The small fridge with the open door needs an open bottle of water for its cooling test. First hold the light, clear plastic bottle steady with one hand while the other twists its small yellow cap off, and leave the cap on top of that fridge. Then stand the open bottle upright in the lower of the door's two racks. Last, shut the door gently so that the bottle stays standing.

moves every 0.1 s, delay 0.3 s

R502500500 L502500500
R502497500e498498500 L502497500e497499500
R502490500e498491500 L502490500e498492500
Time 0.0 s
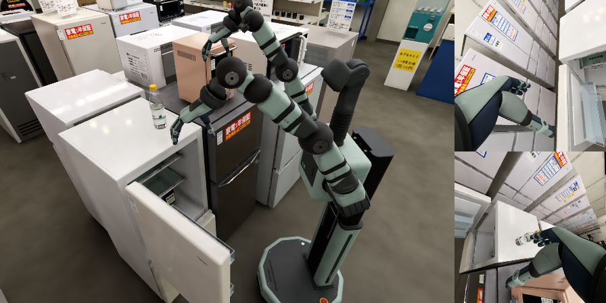C539 R495590506501600500400501490081t513490603i518589604m503590605r489590602e564599499 L483601395499600500600501510081t513510603i518411604m503411605r489410602e566604394

R502481500e497484500 L502482500e497484500
R502476500e495481501 L502476499e493483499
R502474499e494480501 L502474499e490484499
R501477499e497479500 L502477499e495481499
R501483499e502479499 L502484500e505476500
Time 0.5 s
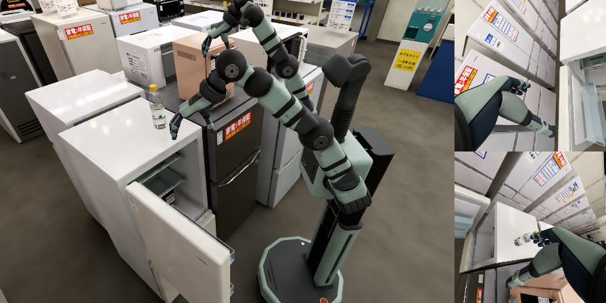C539 R495585506501600500401501490081t513490603i518589604m503590605r489590602e564595499 L483596395499600500600501510081t513510603i518411604m503411605r489410602e565601394

Re502488499 L502493500e505485500
hold
hold
R501500500
hold
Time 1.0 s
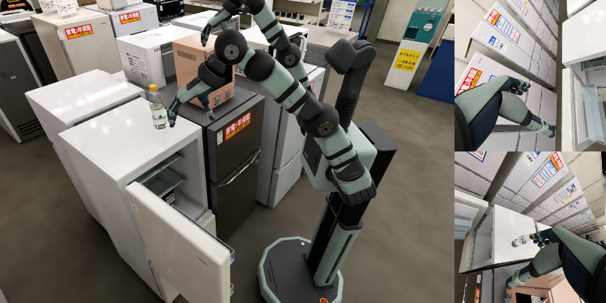C539 R495576506501600500400501490081t513490603i518589604m503590605r489590602e564585499 L483588395500600500600500510081t513510603i518411604m503411605r489410602e566590394

hold
Ri499500500m500494500r500499500
Ri497500500m500472495r500483501
Ri496500500m501453477r501456489
Ri496500500m502457463r502447464
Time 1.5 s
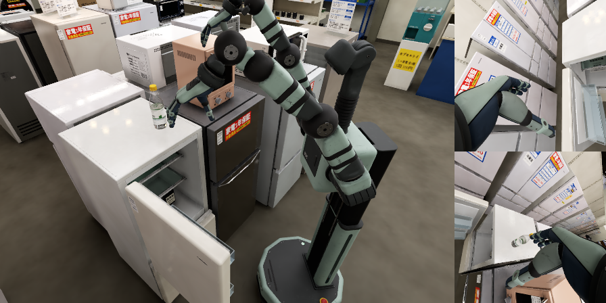C539 R495577506501600500400501490081t513490603i518589604m503589605r489590602e564585499 L483588395500600500600500510081t513510603i518411604m503411605r489410602e565590394

Rm502476467r502464455
Rm501492481r501487466
hold
Rm500499495r500500495
R502500500t500501501i500498501 L502500500
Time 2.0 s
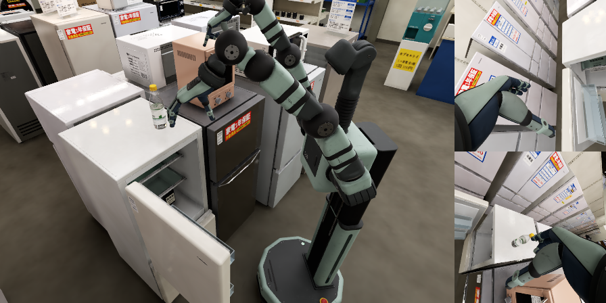C539 R495577506501600500400501490061t513490603i513588604m505538569r491534565e564585499 L483588395500600500600500510081t513510603i518411604m503411605r489410602e565590394

R499502501498502502500t500505501i500495501 L499506501502499500500
R494505502496505503500t500508501i500492501 L495514502504499499500
R488509505493509506500t500511501i500490500 L489525504506498497500
R483514507490512508500t500510501i500491500 L483534506508497496500
R483514507490513508500i500496500 L481536506509497496500
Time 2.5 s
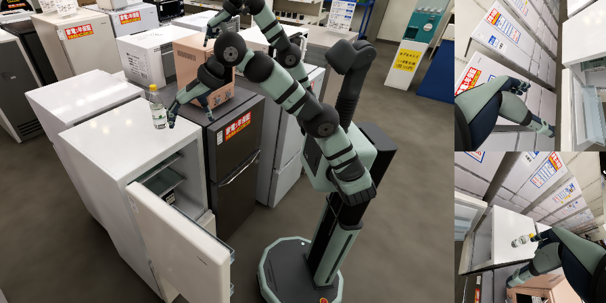C539 R494577506499600499400499492056t513492604i513584605m505536563r491534556e564585499 L482589395500600501599500510081t513510603i518411604m503411605r489410602e566590394

R485513506491512507500 L484532506508497497500
R486512505492511507500t500507500i500487499m500500499r500500499e489506507 L487529505508497497500
R488514506492511505500t500498500i500499500m500501500r501500500e494504516 L488528505508497497500
R490514507492511504500t500501500i500501500r501500500e506501532 L490527505507497497500
R491511506493510505500t500500499r500500501e512501543 L491526507507497497500
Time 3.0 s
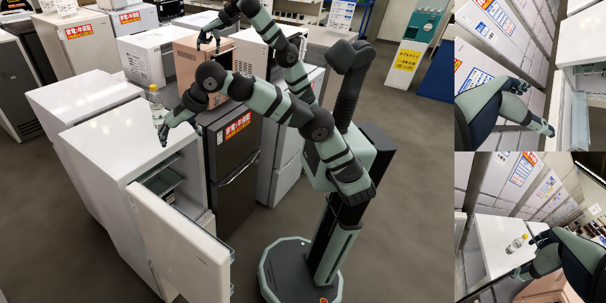C539 R485584509485598484402487513040t513503605i513574606m505536563r491534556e563586502 L473605398506599515599492514081t513510603i518411604m503411605r489410602e563592392

R491508505494509507500e509505543 L493526508507497497500
R490507504494509507500r499500500e505508536 L492526508507497497500
R484512505491513509500m500499500e503511535 L490536510510496496500
R476519506487517511500e501515536 L487550514514494494500
R472523507485520512500e495519532 L489559519517493491500
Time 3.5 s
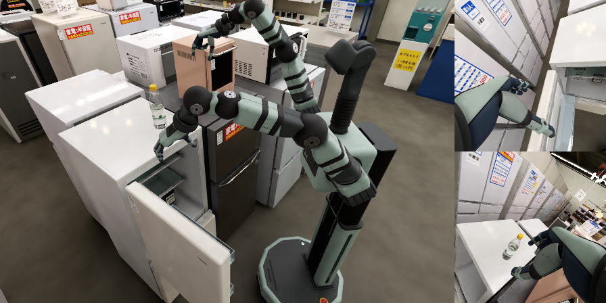C539 R478590512472593476407481533037t513506604i513573606m505537563r492534556e566587519 L467620402511595528597484518081t513510603i518411604m503411605r489410602e559596390

R472524507484520513500e490519525 L492559523518493490500
R473524508484520513500 L497558525519492490500
R474524509484521513500 L501558527520490489500
R475522508484521513500 L507556530521489487500
R474523507484521513500 L511555531522489486500
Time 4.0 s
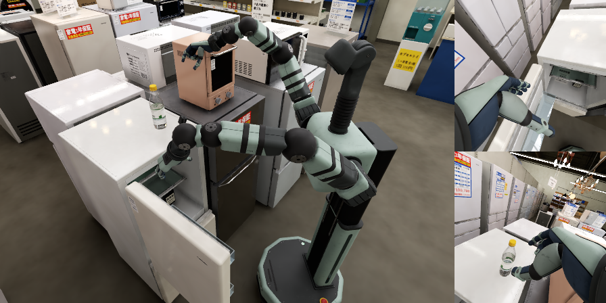C539 R464600516446578468427476564036t513506604i513573606m505536563r491534556e565595535 L462646413519582554591465521081t513510603i518411604m503411605r489410602e552603384

R473524507484521513500 L515553534523488484500
R472524507484520513500 L519551536525487482500
R474522506485519512500 L523546537526485480500
R479519505487517510500 L527541537526484478500
R485513504491513508500 L531535536526484475500
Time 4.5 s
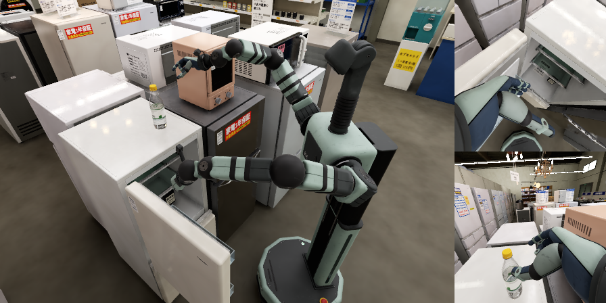C539 R449612521420554475462486591036t513506604i513573606m505536563r491534556e557602537 L466674431522548585574435518081t513510603i518411604m503411605r489410602e545616374

R491508503494508505500 L533530535527484474500
R497504501496505503500 L534523532526483473500
L533517529526483472500
R502499500 L532512525525483471500
L531510522524484469500
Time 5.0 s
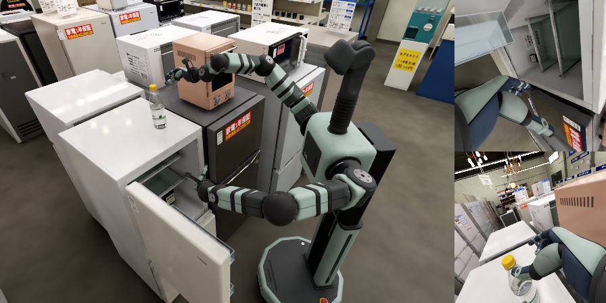C539 R439620523409538486485499599036t513506604i513573606m505536563r491534556e546606530 L479692451504497600535407495081t513510603i518411604m503411605r489410602e541638362

L529506518524485469500
L528503515524485468500
L527500511523485468500
L526498508523486468500
L525497505523486467500
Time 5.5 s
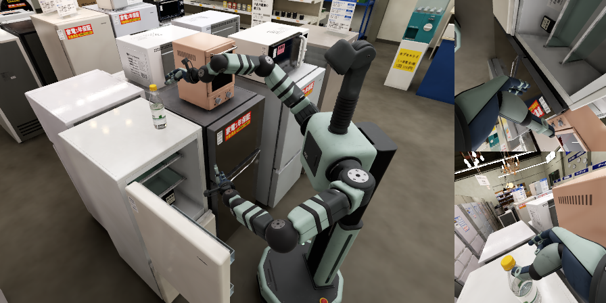C539 R439620524408537487486500599036t513506604i513573606m505536563r491534556e546607529 L493697462463463585490410457081t513510603i518411604m503411605r489410602e544660355

L523497503522487467500
L522496500522487467500
L521496498522487467500
L519496496520489470500e514523499
L517497496517491474500e512519499
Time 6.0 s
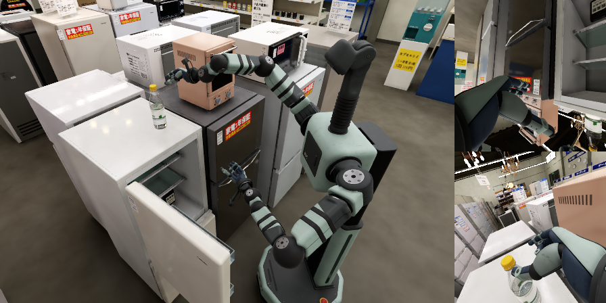C539 R439620524408537487486500599036t513506604i513573606m505536563r491534556e546607529 L504696464423469556463451421081t513510603i518411604m503411605r489410602e550677353

L512497496513493480500e509513500
L508498497509495486500
R501499499 L505499498505497493500
hold
L501499500500500500500
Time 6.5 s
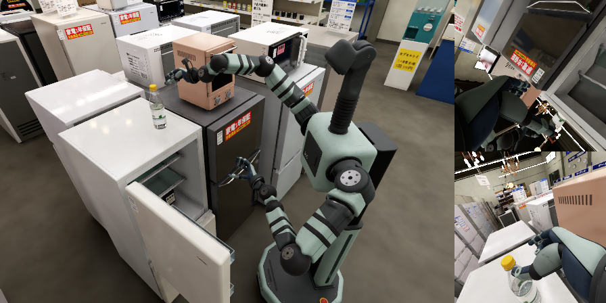C539 R439620524408537487486500599036t513506604i513573606m505536563r491534556e546607529 L512695462406497535465496406081t513510603i518411604m503411605r489410602e556687352

L501499500
hold
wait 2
R503498499 L503499499
hold
R503498499
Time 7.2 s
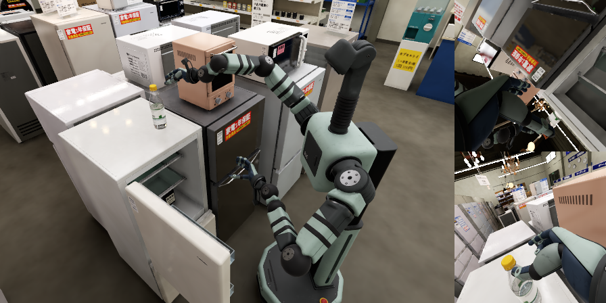C539 R439620523408537487486500599036t513506604i513573606m505536563r491534556e545606529 L512695462406500533467500406081t513510603i518411604m503411605r489410602e557689352

hold
R502499500
hold
R499500499
R496502499
R492504498
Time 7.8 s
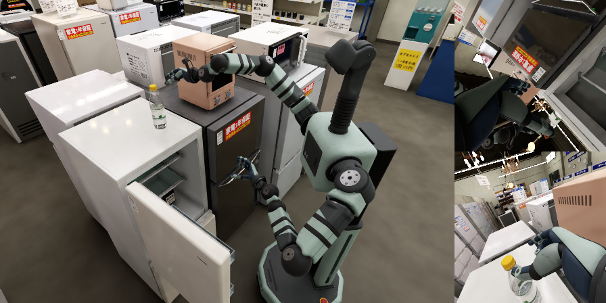C539 R439620523408537487486500599036t513506604i513573606m505536563r491534556e546606529 L513695462406500533467500406081t513510603i518411604m503411605r489410602e557689352

R488506498
R484508498
R481509497
R480510497
R481509497
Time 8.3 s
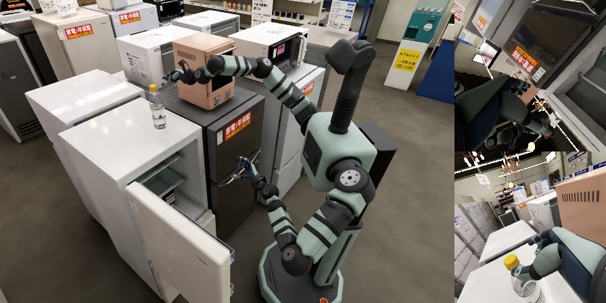C539 R434622523408537487486500599036t513506604i513573606m505536563r491534556e543608527 L513695462406500533467500406081t513510603i518411604m503411605r489410602e557689352

R484508498
R487506499
R491504499
R495502499
R499501499
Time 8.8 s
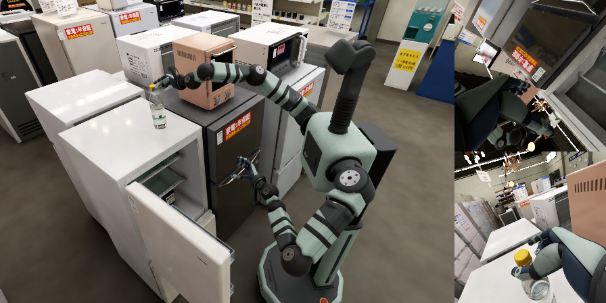C539 R424627522408537487486500599036t513506604i513573606m505536563r491534556e536613519 L513695461406500533467500406081t513510603i518411604m503411605r489410602e557689352

hold
hold
Rt500501500
R502500500501499500500t500504500i500497500
Rt500505500i500496500
R502500501t500505500i500496500
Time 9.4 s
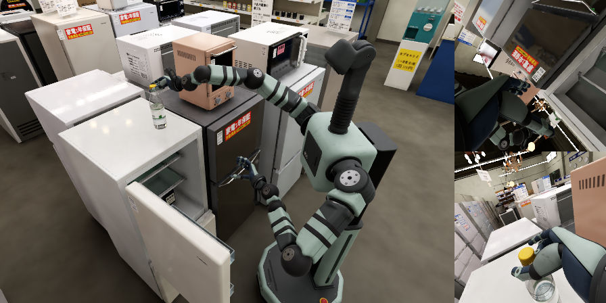C539 R421628522408537487486500599036t513506604i513573606m505536563r491534556e534615516 L513695462406500533467500406081t513510603i518411604m503411605r489410602e557689352

Rt500505500i500496500
Ri500496500
Rt500504500i500495500
Rt500504500i500495500
Ri500495500
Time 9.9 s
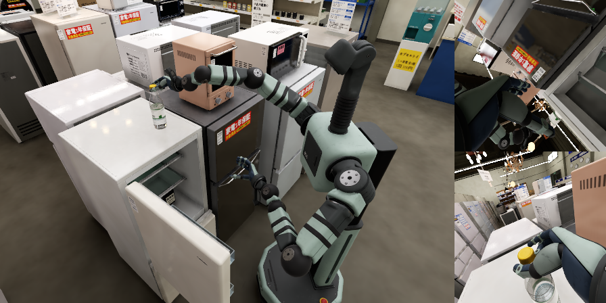C539 R421629522408538487485499599027t513512604i513568606m505536563r491534556e534615517 L513695462406500533467500406081t513510603i518411604m503411605r489410602e557689352

Rt500504500i500494500
Ri500494500
Rt500504500i500494500
Rt500504500i500494500
Rt499501500i500494500
